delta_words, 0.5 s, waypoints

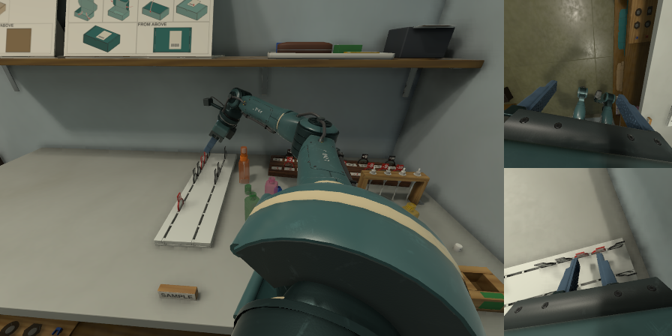R -153 309 712, -56 81 16, 13 -10 99, 32. L -518 159 -53, 0 100 0, 39 0 92, 110. Base. Head -67 29. Camera 406, 0 49 87, 100 0 0

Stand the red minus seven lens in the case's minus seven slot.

R left 31 down 12 near 10 ccw 4 L right 0 B500500500
